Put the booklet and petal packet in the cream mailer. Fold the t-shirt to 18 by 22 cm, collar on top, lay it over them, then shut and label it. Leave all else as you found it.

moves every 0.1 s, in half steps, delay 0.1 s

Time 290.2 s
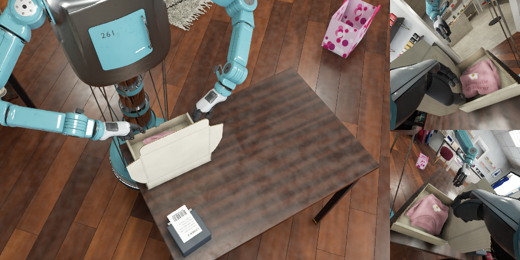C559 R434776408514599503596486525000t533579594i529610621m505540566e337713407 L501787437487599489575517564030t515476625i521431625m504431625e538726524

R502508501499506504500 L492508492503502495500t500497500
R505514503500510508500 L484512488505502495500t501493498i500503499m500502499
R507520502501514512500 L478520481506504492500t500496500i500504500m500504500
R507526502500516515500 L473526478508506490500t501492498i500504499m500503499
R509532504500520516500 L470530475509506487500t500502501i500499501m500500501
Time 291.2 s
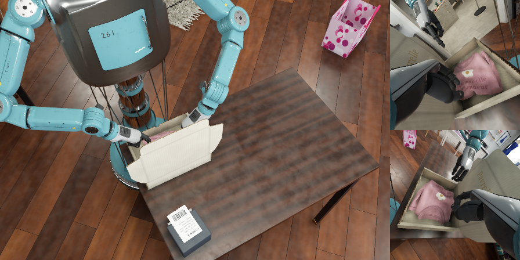C559 R437789409491600503600509498000t533578594i529610621m505541564e347721407 L491800428505600503581494558016t515468624i521437625m504438625e530732506

R511550503498522517500 L478538479509506487500t500496500i500505500m500505500
R511552503499522519500 L478540481507506488500t500496500i500505500m500504500
R511554501498518517500 L480540481506504490500t500496500i500505500m500505500
R514556496499512513500 L481544484t500496500i500505500m500505500
R515558494500508506500e538520510 L486544485t500496500i500505500m500505500
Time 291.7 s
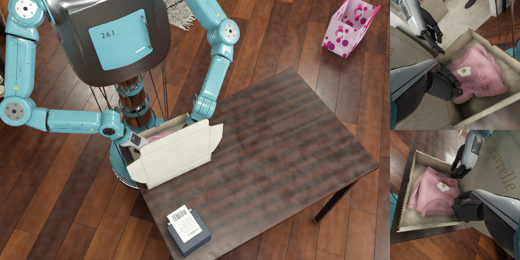C559 R439803410476597505595525480000t533578594i529610621m505541564e357729409 L486810423515598510583482553003t515462624i521444626m504445625e520735494

R513562494e532520512 L490546492t500496500i500505500m500504500
R511560493 L495542497t500496499i500503499m500502499
R505554496 L498536501t501486495i499510496m500505498
R502540499 L500528500t503475489i499517492m500508496
R500526500 L502520499t503475489i499517492m500509496
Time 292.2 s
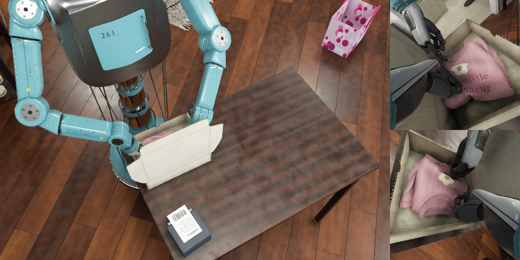C559 R442818408474596506594526478000t533578594i529610621m505541564e366735413 L484821422515598510583482554000t515457624i520449625m504451625e513738490

R500514500 L500510500t505470485i499522490m501509495
hold
Li500522489
Li498522489m501509495
hold
hold
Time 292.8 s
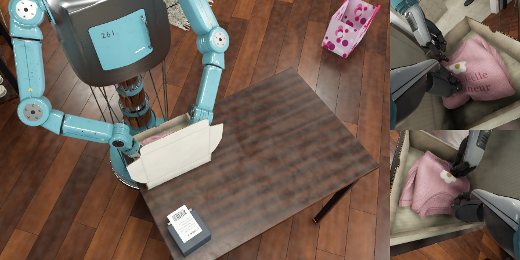C559 R442821408475597506594526478000t533578594i529610621m505541564e367736414 L484823422515598509583482554000t515454623i522450625m505453624e511739489

R500502500 L502502499
R500504500 L502506499
R500506500 L500506500
R498506501 L500506500
R498504501 L502506499
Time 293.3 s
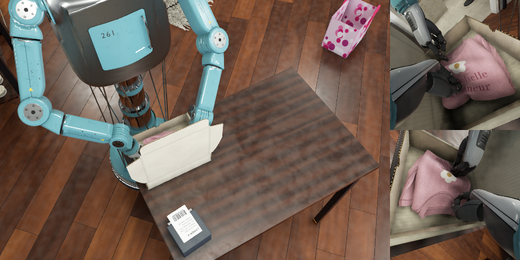C559 R442822408475597506594526478000t533578594i529610621m505541564e367736414 L484824422515598509583482554000t514454623i521449626m504453624e511739489

R500504500 L502508501
R500506500
R500506500 L501506502
R500506500
R500506500
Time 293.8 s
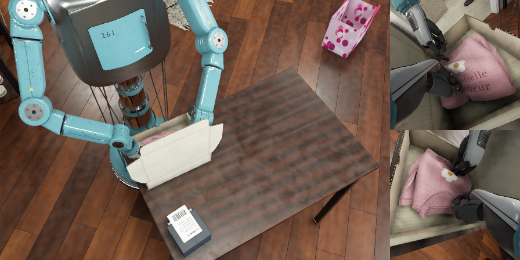C559 R442823408475597506594526478000t533578594i529610621m505541564e367737415 L484825422515598509583483554000t514454623i521450626m504453624e510739489

hold
L502506501
R498504501
hold
L501506502
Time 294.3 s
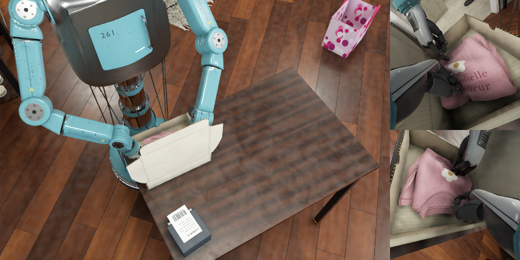C559 R442824409475597506594525478000t533578594i529610621m505541564e367737415 L484825422515599509583483554000t514454623i521450625m504453624e510739489

hold
Ri500499501 Lt505472485
hold
L501506504
L504506505
L504506507
L505506509
L507506511
Ri500498500 L507506511
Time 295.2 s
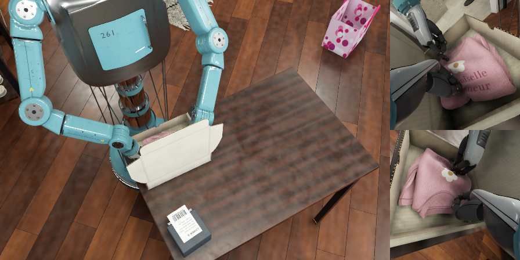C559 R442824409476597506594525478000t533578594i529610622m505541564e367737415 L485825422515599509583483554000t514454623i521450625m504453624e510740490

L507506511
L505504511
L505504511
L505504511
L506504509
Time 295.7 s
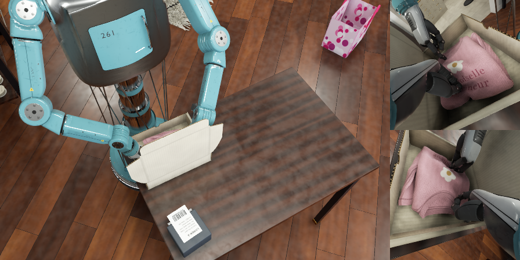C559 R442824409476597506594525478000t533578594i529610621m505541564e367737415 L486826425515598509583483554000t514454623i521450625m504453624e512740492

L506504509
L506502509
L506502509
L506504507
L505504505
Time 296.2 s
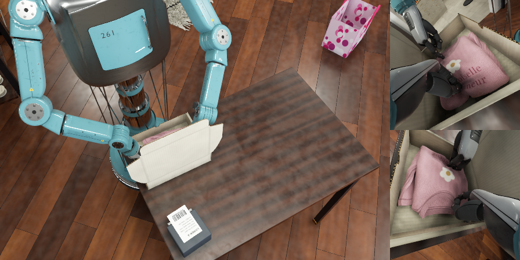C559 R442824409476597506594525478000t533578594i529610621m505541564e367737415 L488826427515598509583482554000t514454623i521450625m504453624e514740494

L504504505
L503504503
hold
Ri501499501
hold
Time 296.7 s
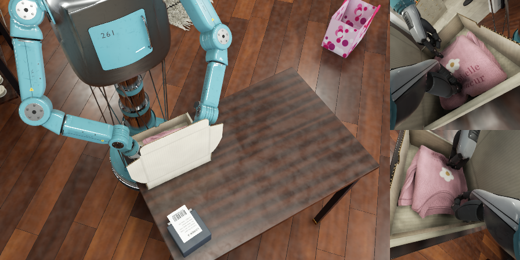C559 R442824409476597506594525478000t533578594i529610621m505541564e367737415 L489827428515598509583482554000t514454623i521450626m504453624e514740495

hold
R498496499 L500494500
R498488501i500499500 L498486501
R500476500 L498470499
R502464499i499500500 L498454499
R504458499501500502500 L499442498497500503500
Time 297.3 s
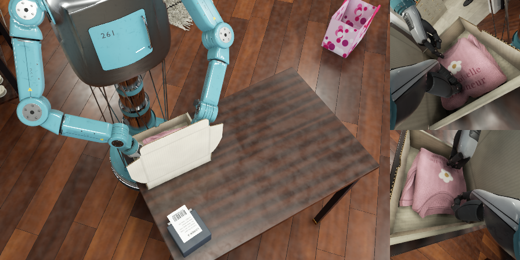C559 R442820409475597506594526478000t533578594i529609622m505541564e366736414 L488822428515598509583482554000t514454623i521450626m504453624e516740496

R504458501501500504500 L504438501496498507500
R506460507501498504500i500501500 L513438509493496512500t504480490i498515492m501504497
R508464514501496502500 L521440515492496515500t502494497i499505497m500498500
R510466522500494500500 L529442521490496517500t501507501i500492501m500491501
R514468527501494502500 L536442525488494518500t500506501i498497500m500494501
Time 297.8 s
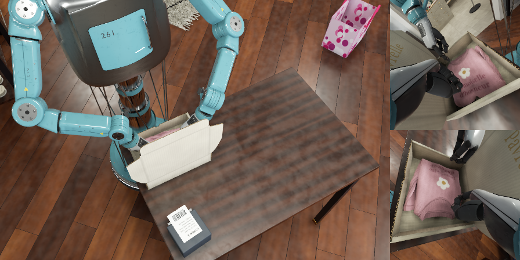C559 R443810411473596506594528480000t533578594i529610622m505541564e365733412 L491806430506600504582493556000t515455623i523449625m504451624e525735503

R515472533501494502500 L538446527488494518500t500508501i500495500m500493501
R516474535501496502500 L540448526490494515500t500505501i499498500
R512482528501498502500 L540452526493494512500t500505500i499496500m500496500
R509490518500498500500 L540454526494492510500t500503500m500497500
R505496511500498500500 L538462525496492507500t500503500i500497500m500497500
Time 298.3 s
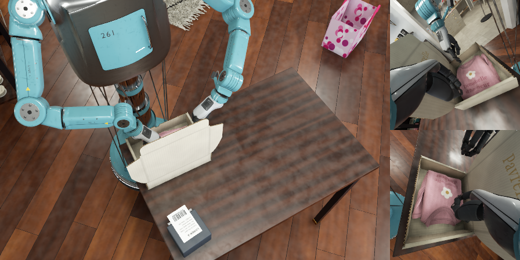C559 R446803418472596505594529483000t533578594i529610622m505541564e367732411 L501792437493600494579509561006t515464624i521443625m504443625e535729518

L535468522495494505500t500503500
L525478516497496505500
L515488510m500499500
L507494504501498502500
L502498501
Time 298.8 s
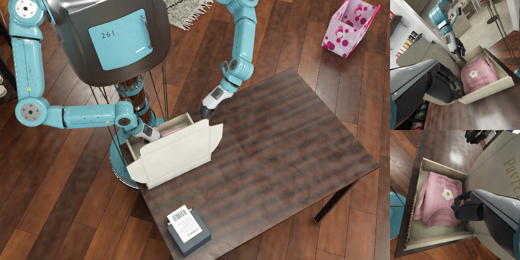C559 R447803419472596505594529484000t533578594i529610622m505541564e367733411 L508786441489599491576514564012t515467624i521440626m504440625e539725527

hold
hold
R498500501500498500500 L497502497
R497500505502494501500 L494504493498502501500t500499500m500501500
R498500509503488503500 L487508491497502503500t501497500i500503499
R499500513505482503500 L482512486495504505500t500499500i500501500m500502500
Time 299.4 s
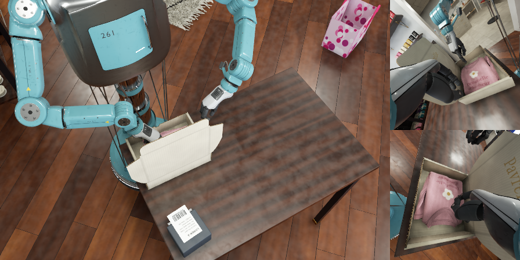C559 R446803420471596505595529486000t533578594i529610622m505541564e367732411 L507786440489599491575515564012t515467624i521440626m504440625e538725526

R498498517505478505500 L474518480494504508500t501497499i500503499e488516480
R500498523506474507500 L468522475492506510500t501491497i500506498m500503499
R505500526508470506500 L466526474492506510500t500499500i500501500m500501500
R509500526508470506500 L464528473492506510500t500494499i500504499m500502499
R512500528508470506500 L462528473491506511500t499505502i500498501m500501500
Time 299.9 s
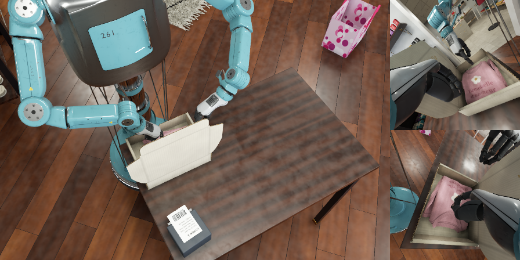C559 R446803425466594503594534508000t533578594i529610622m505541564e371731410 L500791435481597486577524559001t516460622i521445624m504443625e534730521

R512500530508470506500e536492496 L462530473491508511500t500501500i500501500
R514500527508470506500 L464532473491508511500t501491497i499506498m500504499
R516502529508470506500 L463530471492506510500t500498501i500502501m500503501
R526510534509470504500 L461530471495504505500i500502501m500503501
R533520537509470504500 L459532470t500501502i500502501m500503501
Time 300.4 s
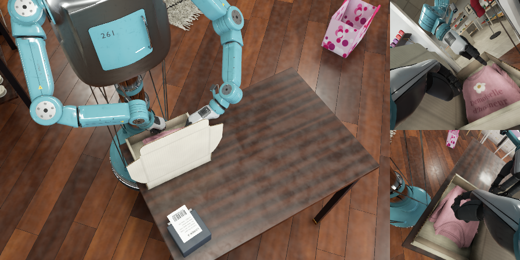C559 R450803432461592499586537536000t533578594i529610622m505541564e381730410 L489799427470593480577536552000t515458623i521447624m504446624e525739513

R535534536509470502500 L456532468t500497501i500503500m500503500
R531544531509472502500 L456532468t501492498i500506498m500503499
R518558522506484500500 L459532470t502480492i499514494m501507497
R506568513502494499500 L464534475t503477490i498516493m501508496
R498564507 L472538481t502487494i499510496m500504498
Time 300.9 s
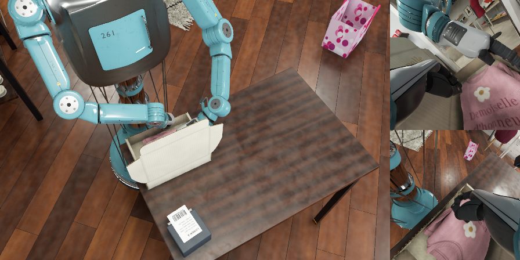C559 R457813440459591496573535558000t533578594i529610622m505541564e395734418 L478807419469593480577537551000t515457624i521449625m504450625e515744503

R497552503 L480542487t501496499i500504499m499501500
R498536499 L487544491t501499499i501503499m499499500
R499522498 L492544494t500499499i500502499
L495542497t500499499
R500504500 L498534499t500498499m500501500
